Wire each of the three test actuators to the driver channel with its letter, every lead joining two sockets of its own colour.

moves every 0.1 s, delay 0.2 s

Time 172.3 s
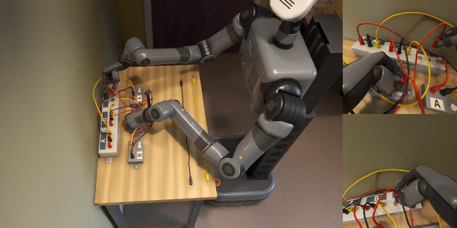C557 R432766447493573432407520532000t514536623i524557625m506545564r486543557e541755499 L456785428479574564584480550000t509463622i524445624m506455564r486458557e559759357

R497515497
R497513500
R498510501 Li499513495
L499501501
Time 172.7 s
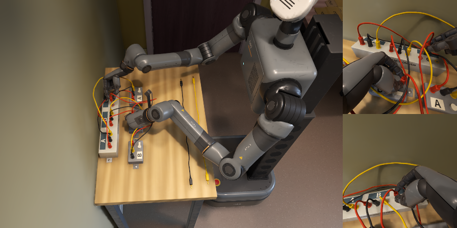C557 R432772444493573432407520532000t514536623i524557625m506545564r486543557e542756497 L456785428479574564584481550000t510463622i524445624m506455564r486458557e560759357

hold
hold
hold
R499501500
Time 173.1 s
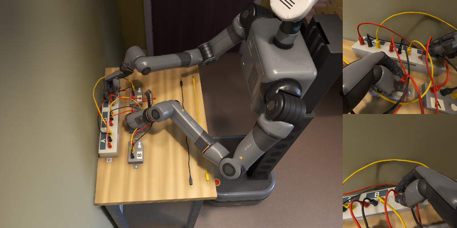C557 R432774444493573432407520532000t514536623i524557625m506545564r486543557e542756497 L456785428479574564584481550000t510463622i524445624m506455564r486458557e560759357

hold
hold
R499502500
R499504499
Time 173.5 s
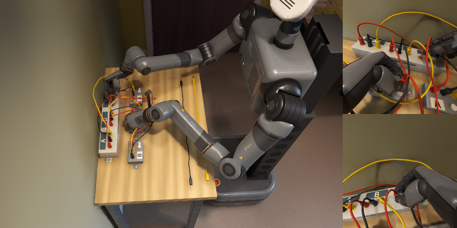C557 R432774444493573432407520532000t514536623i524557625m506545564r486543557e542756497 L456785428479574564584481550000t510463622i524445624m506455564r486458557e560759357

R500505499
R500505500
R500505501 Lt508485496
R500506500t503510497i499490496
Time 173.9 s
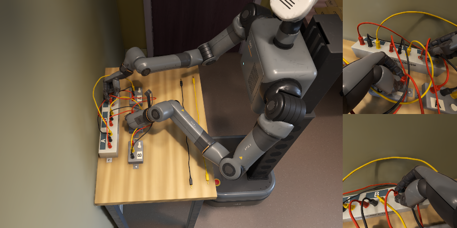C557 R432775444492573432407520532000t514536623i524557625m506545564r486543557e542757497 L456785428479574564584481550000t510463622i524445624m506455564r486458557e560759357

R500506500t503512497i499488496
Rt503513496i499487495
Rt504515495i499486494
Rt504517494i499484493m500500499
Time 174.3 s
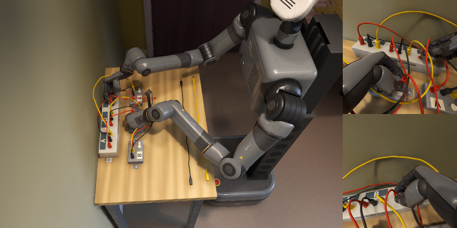C557 R432775444492572432407520531000t514535624i524556625m506545564r486543557e543757497 L456785428479574564584481550000t510463623i524445624m506455564r486458557e559759357

Ri499484493
R500502500
R501498500
hold
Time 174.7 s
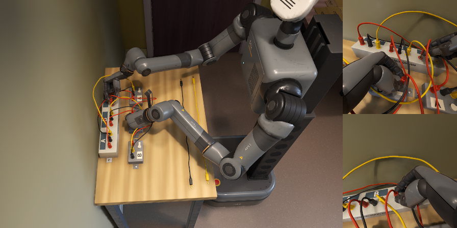C557 R432775444492572432407520531000t514536623i524555625m506545563r486543557e543757497 L456785428479574564584481550000t510463623i524445624m506455564r486458557e559759357

Rt505514496i499486495
R500503501t505509498i499491497
R500506501t505508498i499492497
Rm500500501
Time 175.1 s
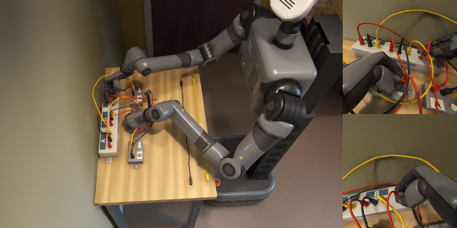C557 R432775444493573432407520532000t512536623i524556625m506545563r486543557e543757497 L456785428479574564584481550000t510463623i524445624m506455564r486458557e560759357

Rt504511497i499490496
Rt504512497i499489496
Rt504514496i499487495 Lt507486495i499513494
Rt505516495i499485494
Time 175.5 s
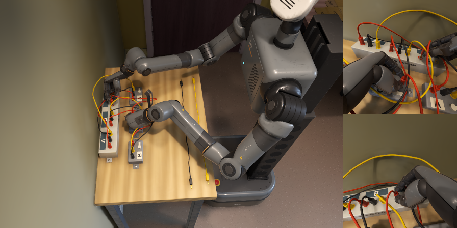C557 R433775444492573432407520531000t513535623i524556625m506545564r486543557e543757497 L456785428479574564584481550000t510463623i524445624m506455564r486458557e559759357

R500501500500500499500t505518494i499484493m500500499
R499497500500500497500
R498497500500500494500
R497497500499500493500t505512497i499488496
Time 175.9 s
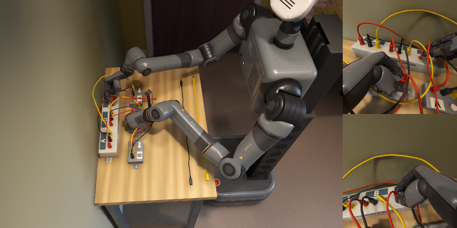C557 R433775444493573432407521531000t513536623i524555625m506545564r486543557e543757497 L456785429479574564584481550000t509463622i524445624m506455564r486458557e559759357

R498499501499500495500t505508498i499492497
R499500501m500500501
hold
hold
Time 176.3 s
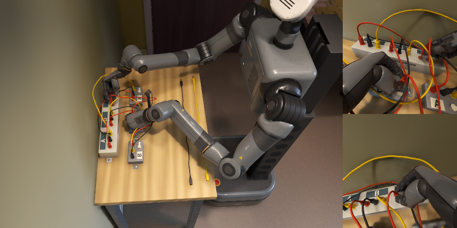C557 R432774444499572431409528531000t513536623i524556625m506545563r486543557e539755496 L456785429479574564584481550000t509463622i524445624m506455564r486458557e559759357

R500500500
hold
R500501500
R501502500500500501500
R501503500
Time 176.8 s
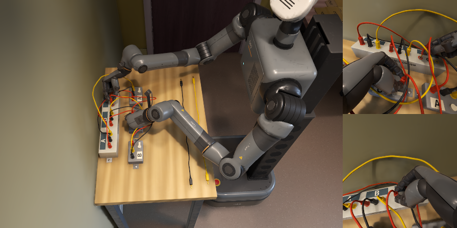C557 R432774444499573431409528531000t514535624i524556625m506545564r486543557e539755496 L456785429479574564584481550000t509463622i524445624m506455564r486458557e559759357

R500504500
R499505500
R499505500
hold
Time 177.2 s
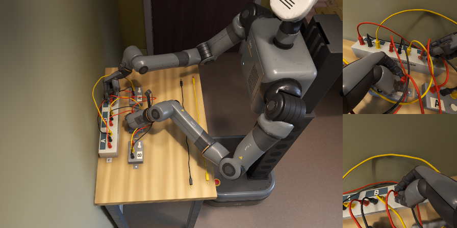C557 R432775444498573431409527531000t514535624i524556625m506545564r486543557e540755496 L456785429479574564584481550000t509463622i524445624m506455564r486458557e559759357

hold
R498504500500496500500t504512497i499488496r500500501
R497506500500492500500t505519494i499482492m500499501
R496509500500491500500t505526490i498476488
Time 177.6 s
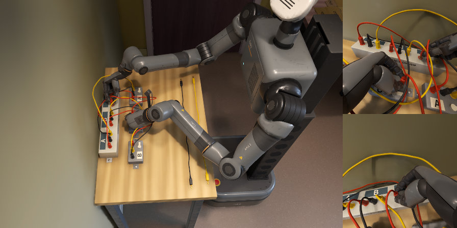C557 R432776444500572431408527529000t514535624i524556625m506545564r486543557e540755497 L456785429479574564584481550000t509463622i524445624m506455564r486458557e559759357

R497512500500493500500t506529488i498473486m500500499
R499512500501503500500t507531486i498472484r500500499
R501513500501513499500e511509497
R502511499500518499500e512509501 Lt506488497i499511495
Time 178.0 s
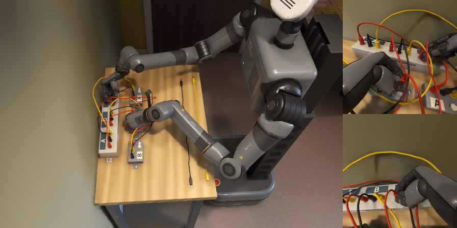C557 R431779444503573431407527524000t511536623i524553624m506545564r486543557e538754497 L456785429479574564584481550000t509463622i524445624m506455564r486458557e559759357

R503510499500517499500t511530487e511508501 Lt506486496i499513494
R500509500501503500500e503501504 Lt505491498i499509496r500499499
R498509500501490500500 Lt506493499i500507497
R498509500500491499500 Lt506495499i500506498
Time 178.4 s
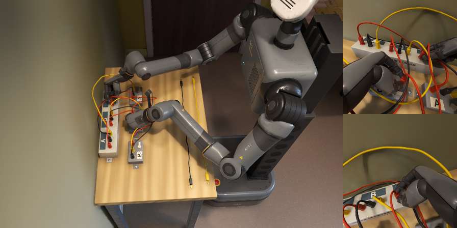C557 R432779444490572432413527541000t508538622i524553624m506545563r486543557e541756497 L456785429479574564584481550000t509462622i524445624m506455564r486458557e559759357

R499509500500496499500 Li500505498
Lt505493499i499507498r500500501
Lt505491498i500509497
Lt505494499i500506498
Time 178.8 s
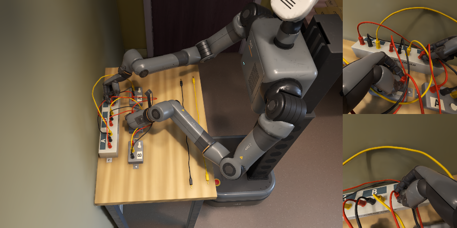C557 R432780444497572431409527531000t508538622i524552624m506545563r486543557e539754499 L456785429479574564584481550000t510463623i524444624m506455564r486457556e560759357

R499510500500496499500 Lt505493498i500507497
R498512500500492499500t512528489i498475486 Lt505491498i500509496
R498513500501491500500 Lt505490498i499511496
R498512500501491500500 Lt505495499i500506498r500500499
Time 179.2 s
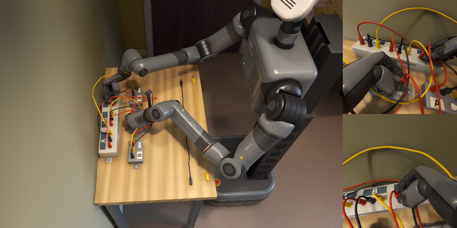C557 R431780444500572431408527528000t508538622i524552624m506545563r486543557e539754500 L456785429479574564584481550000t510463623i524444624m506455564r486457557e560759357

R498513500501491499500 Lt505495499i500507498
R498513500500490499500 Lt505493498i500509496
R498513499500490499500 Lt504491498i499510496
R498513499501491499500 Lt505489497i499512495
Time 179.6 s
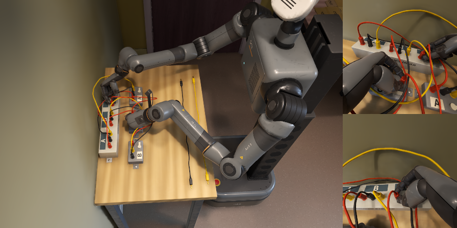C557 R431780444511572432404526513000t508536623i524552624m506545563r486543557e535750501 L456785429479574564584481550000t510463623i524444624m506455564r486457556e559759357

Lt505488497i499513495
R500512500501498499500 Lt506487496i499514494
R500512500
Lt505490497i499512495
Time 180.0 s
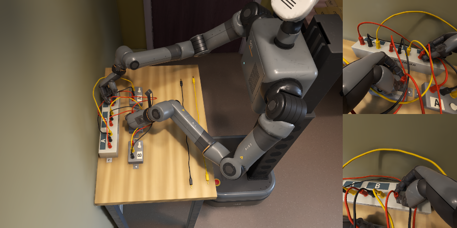C557 R431780444516572433404526505000t509535623i524551624m506545563r486543557e532748502 L456785429479574564584481550000t509462623i524444624m506455564r486457556e559759357

R500511500t511529488i498477487 Lt505496499i500506498
R500506500t510527490i498479489
R500501500t510526491i498480490 Lt505495499r500500501
R500498500t510525491i498481490 Lt505492498i500508497
R500497500t510524492i498481491 Lt505490497i499509496
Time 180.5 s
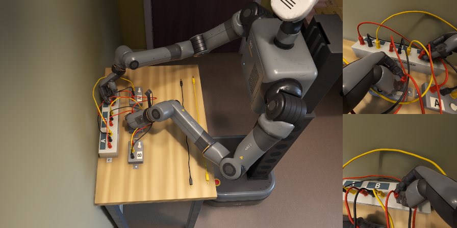C557 R431780444517573433404527505000t509535623i524552624m506545563r486543557e532748502 L456785429479574564584481550000t510464623i524444624m506455564r486457556e559759357

R499497500 Lt505488497i499510496
Rt510523492 Lt505486496i499511495
Lt505485496i499513495
hold
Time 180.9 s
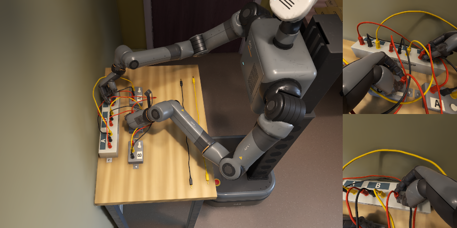C557 R431779444517573434404528505000t508537623i524553625m506545563r486543557e532748502 L456785429479574564584481550000t509463623i524445624m506455564r486457557e560759357

R499499500t511522493 Lt504489497i499510496
R500503499 L500500500t502496499i500503499
R500506499i499481491 L500499500t500501500i500499500
R500506499t510516495i499488494m500499503r500499502 L500496499t500502500i500499500
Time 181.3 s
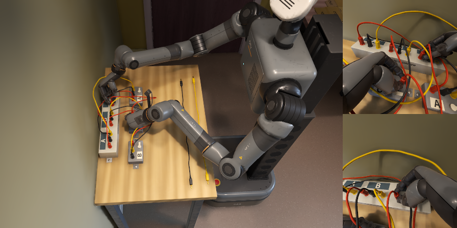C557 R431779443517573434404527505000t508536623i524552625m506545563r486543557e532748502 L456785429479574564584481550000t509463623i524445624m506455564r486457557e560759357

Rt509504499i500500499m500498507r500498506 L500491498t501503500i500499499
R500502500t508496500i501509500m500499507r500499506 L501483496498500500500t501503500i500498499
R500497502t508495500i501510500m500500506r500499506 L503474495496501499500t500503500i500498499
R503486503501500500500t508495500i501509500m500501506r500499505 L505463495494502499500t501503500i500498500m500500501r500501501
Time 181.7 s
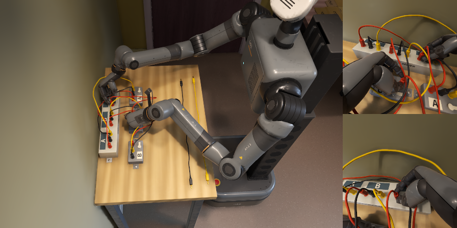C557 R431780444517573434404527505000t511534623i524555624m506543569r487541561e532748502 L456781428479575563584481551001t509466623i525442624m506455564r486457557e559758356

R506475504504500501500t506498500i500505501r500499504 L508455496491502499500t504503501i500498501m500501505r500501504e481487494
R511466505507500501500i500501501 L510451498487502499500t506502501i500498501m500500506r500503507e473482497
R516459504510499501500t500501500m500500501 L509449500485503498500m500500506r500502507
R519455503514499502500t498501500 L510453497484504498500t504500500m500500506r500501505
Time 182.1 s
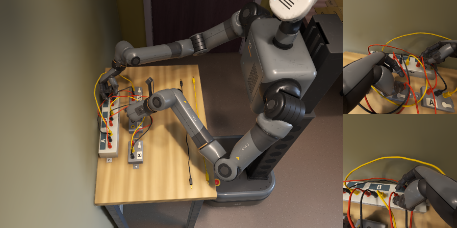C557 R432772445516576437404526506008t519530623i525564625m506544574r487540566e532747504 L459765426481581555585485551005t511469623i525440624m506456566r487458559e554755354

R521453502516499503500i500499500 L512460493483504498500i500499500m500501505r500500503
R522451502518498504500 L514472483483503498500m500501504r500500502
R522446505520498505500 L517483475484503498500
R497514499496500497500 L498504506505499501500
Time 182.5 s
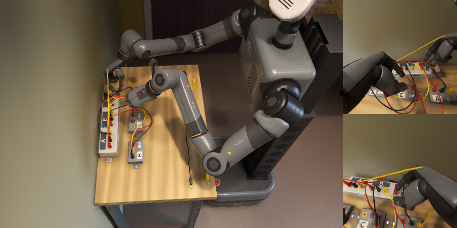C557 R442754447512588454402519511007t517530623i525563625m506544575r487540567e532745509 L464746422487594531587496549005t516469623i525438624m506456574r487459566e541745354

R488544495
hold
R497500502500500500500
hold
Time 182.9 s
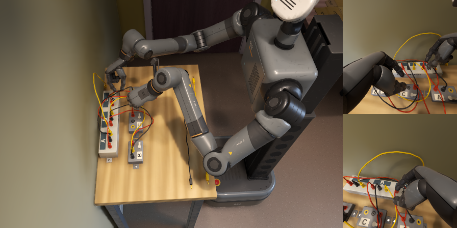C557 R441757446514586450403521510006t517530623i525562625m506544575r487540567e532746508 L464747423485592535587495549006t516469623i525438624m506456575r487460566e542746355

hold
hold
R499502501
hold
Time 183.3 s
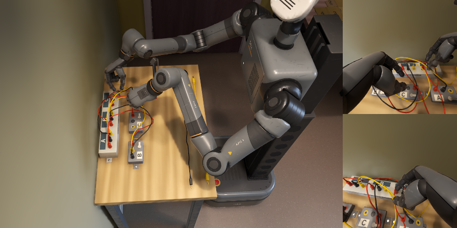C557 R442757446514586451403522510006t517530623i525562625m506544575r487540567e532746508 L464747423485592535587495549006t516469623i525438624m506456575r487460566e542746355

hold
hold
R503497503502500501500 L505499496498501500500
R507495507505500501500 L509500492496501499500
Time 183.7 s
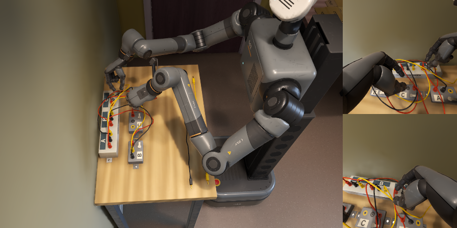C557 R441757446514586451403522510006t517530623i525562625m506544575r487540567e532746508 L464747423485592535587495549006t516469623i525438624m506456575r487460566e542746355

R514492512508500501500 L515501484493501499500
R520490515512499502500 L520501476489502499500
R526492519515499503500 L523502467486503499500e509495475
R531495522517499503500 L524504462484503498500e512493470
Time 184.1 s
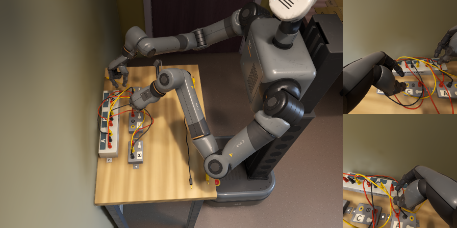C557 R447754452512592461402518512006t517530623i525562625m506544575r487540567e534746512 L470748416487596525588499548006t516469623i525438624m506456575r487460566e545746351

R534499523518499503500 L523505459484503498500e515492470
R535502522518498503500 L522506458484503498500e518491470
R536504522518498503500 L522507458483503497500e519489470
R536505523518499503500 L522507458483503497500
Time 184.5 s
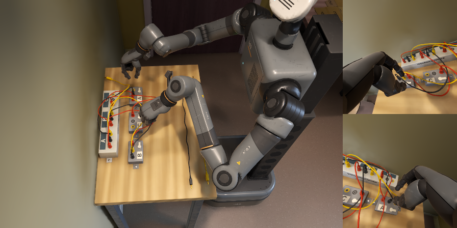C557 R461754463506599487401508514006t517530623i525562625m506544575r487540567e540746522 L481750398491600502590508543006t516469623i525438624m506456575r487460566e552743337

R536507522518499503500 L522507458483503498500
R535509519518499503500 L521508459483503498500
R535513515518499502500e515493520 L520511461484503498500
R535518512519499502500 L519515464484503498500
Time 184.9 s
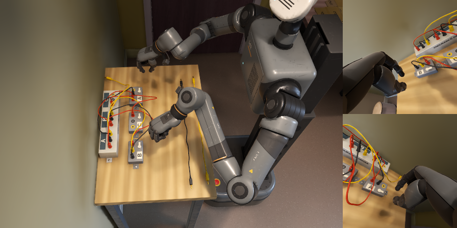C557 R476756473500599513401498513006t517530623i525562625m506544575r487540567e548745531 L491753379494597477592514536006t516469623i525438624m506456575r487460566e563737324

R535522509519499503500 L518522469483503498500
R534526506518499503500 L518528475483503497500
R534528504518499503500 L521532479483503498500e515490490
R534529504518499503500 L525534482484503498500
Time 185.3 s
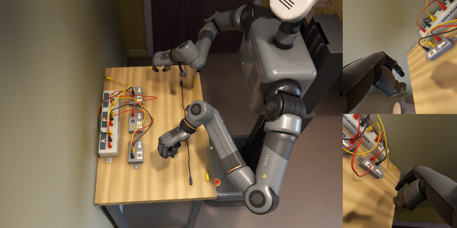C557 R489764478495593537401490510006t517530623i525562625m506544575r487540567e553743537 L499761365495590457594519528006t516469623i525438624m506456575r487460566e572731317

R533529504517499503500e515512496 L530535485485503498500
R532529503516499502500e527523489 L533534488487502498500
R530528502514499502500e530523488 L531529492490502499500
R525524501510499502500e525516492 L527524495493501499500
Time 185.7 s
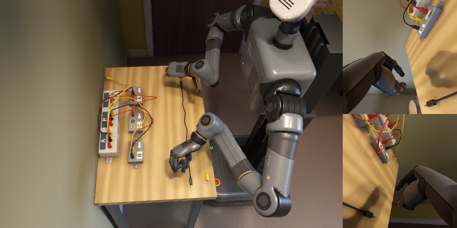C557 R504776481489579560402482505006t517530623i525562625m506544575r487540567e558746537 L510775357496577437596521519006t516469623i525438624m506456575r487460566e579729314

R517518501506500501500e518509495 L520517498496500499500
R511513501503500500500e513506496 L512511500
R505507500e507503498 L506506501
L502502501500500500500
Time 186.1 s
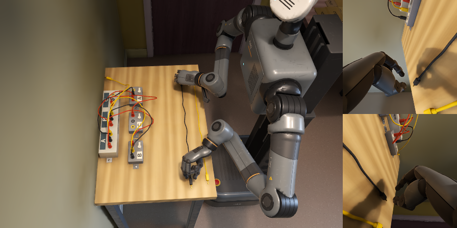C557 R514785482486570570402479501006t517530623i525562625m506544575r487540567e569753534 L521784355495571430596522516006t516469623i525438624m506456575r487460566e584731315

R500500500
hold
R500501501 L499501500
R499506501e507503498 L498506500
R498511501e515506496 L498511501499500500500
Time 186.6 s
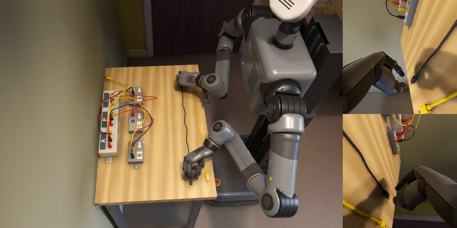C557 R514786482486570570402480501006t517530623i525562625m506544575r487540567e571754533 L522785356495571430596521516006t516469623i525438624m506456575r487460566e585731315

R499515501e518507495 L498515501
R500516502e517506495 L498516500500499500500
R500513501e514505495 L499513501
R500509500e510503496 L500509501500500500500
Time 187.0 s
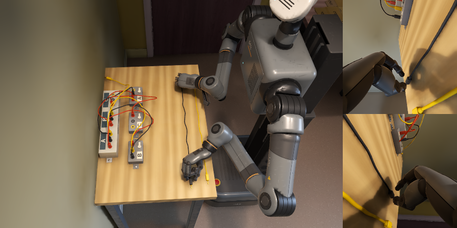C557 R514791483486570570402480501006t517530623i525562625m506544575r487540567e576756532 L521791356496570429596522516006t516469623i525438624m506456575r487460566e584734316

Re505502498
R500502500500499500500 L500502499
Lt502501501
Li500500501
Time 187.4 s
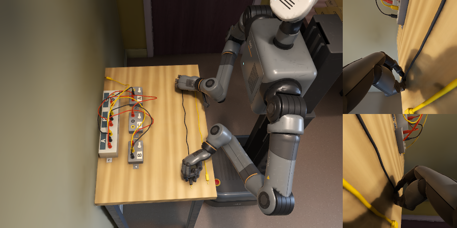C557 R514794483486570570402480500006t516531623i525562625m506544575r487540567e580758530 L521794356496571429596522516005t515469623i525438624m506456575r487460566e584736317

Rt502501501i500496500 Lt502499501i500501501
Rt501503501i499494500 L500502499t502496500i500504500
Rt501504500i499493499 Lt502495500i500506500
Rt501506500i499492499 Lt501494500i499507500
Rt501506500i499491499 Lt501495500i499507499
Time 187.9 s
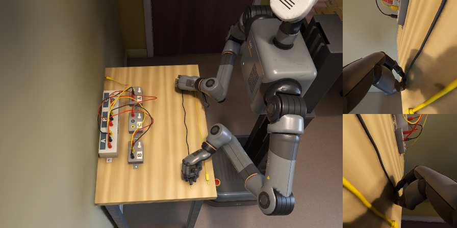C557 R514794483485570570402479500004t516532624i525561626m506544575r487540567e580758530 L521793356496571429596522516004t515468624i525438625m506456575r487460566e584736317

Rt501503499i500494498 Lt501497499
Rt501508497i499490496m500500498r500500498 Lt501492497i499510496m500500498r500500499
Rt502513495i499485493m500500497r500500497 Lt502487495i499515493m500500497r500500497
Rt502514495i499483493 Lt502486495i498517493
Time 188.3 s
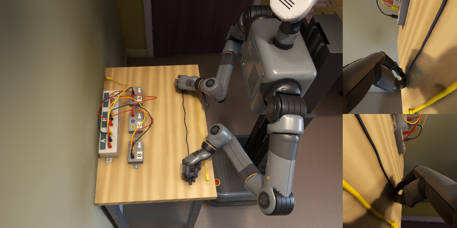C557 R514794483485570570402479500000t516534625i524558627m506544575r487540567e580758530 L521793356495571429596522516000t516465624i525441626m506456575r487460566e584736317

Rt503514496i499483493m500500497r500500497 Li499518493m500500497r500500497
Rm500500497r500500497 Lm500500497r500500497
Rt504513496m500500497 Lt504488496m500500497
Rm500500497r500500497 Lm500500497r500500497
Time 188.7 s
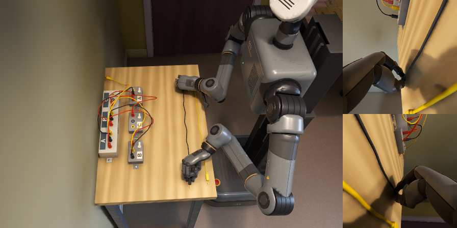C557 R514794483485570570402479500000t515537623i524558626m506544571r487540563e580758530 L520793356495570429596523516000t515462623i525441626m506456571r487460563e584736317

L501502499
R501497500499500499500t504514495i498482492m500500497r500500497e505500500 L500497500502500499500t504486496i498518493m500500497r500500497
R500490500497500499500e509501499 L498490502504500500500
R497481499494501500500t505512496i499484494m500500497r500501498e512502498 L492480506506500502500t505488496i499515494m500500497r500499498
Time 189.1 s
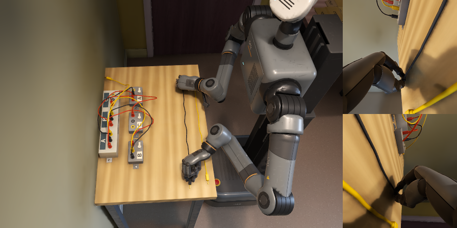C557 R514794483485570569402480500000t515536623i524557625m506544568r487540559e581758530 L520793356496571430596522516000t515463623i524442625m506456567r487459560e584735317

R495475497491501500500t505508498i499490497m500500497e513504494 L485474510508499503500t505491497i499510496r500499498
R488470496489500500500t505507498i499492497m500501498e510506490 L476469513510499504500t505493498i499508497m500499498
R480467496488500500500r500502499e505509484 L470467516512499504500r500499499
R474465495488501500500e497512478 L468466518513499504500
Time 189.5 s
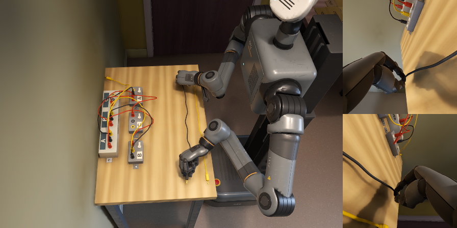C557 R511784481486579560402480503000t515535624i524557626m506544564r487541557e586760528 L514783360493579439595524520000t515465623i524443625m506456564r487459557e582733316

R470465494488501501500 L469466519513498505500
R470465494487501501500 L472465521514498505500
R472466494485501500500 L475465522515498505500
R476467493484501500500t502509498 L480467523515497506500
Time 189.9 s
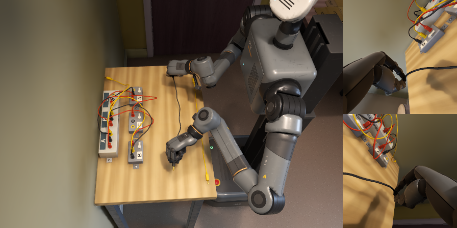C557 R499769478487589544402482509000t516535624i524557625m506545564r486543557e581764518 L500768369488589456593526527000t516465624i524443625m506455564r487458557e574735319

R479469493485502500500 L484469524516497506500e482508513
R479470493484502500500 L488471525516496505500
R476473493484502501500 L491473525516496505500
R470476493484502501500 L492476525516496505500
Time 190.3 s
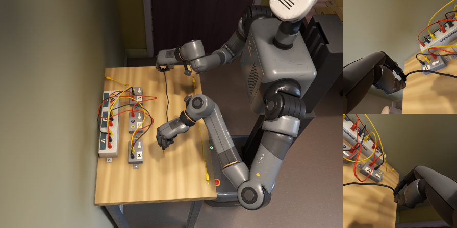C557 R488755474489597521402486515000t516535624i524557625m506545564r486543557e569767507 L492754381482596478589526538000t516465624i524443625m506455564r487458557e566739324

R464480493484502500500e466492483 L491480526516495505500
R459485492484503500500t503509497i499491497e464487496 L486486525516495504500
R455490492484503500500t503511496i499489496e467486499 L480490525516495503500
R453495492484503500500t504513496i499488496e472487495 L474495525516494503500t502490497
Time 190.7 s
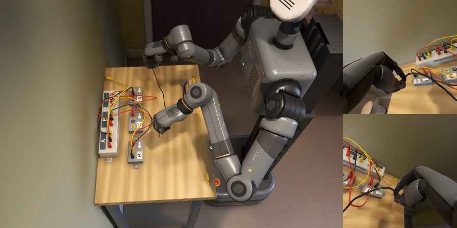C557 R473746469491600497403491522000t515535624i524557625m506545564r486543557e555763500 L487745392475597500584521550000t516465624i524443625m506455564r487458557e559745334

R453498492484503500500t504514496i499486495e475486500 L469498525516494504500
R453500492484503499500t504515496i499484494e477486499 L467501524517494503500t502489496i499510496
R454502493484503499500t504516495i498483493e480487494 L468503525517494503500t503487496i499512496
R458507493484503500500e484490495 L470507525516493503500t504486496i499513495r500499500
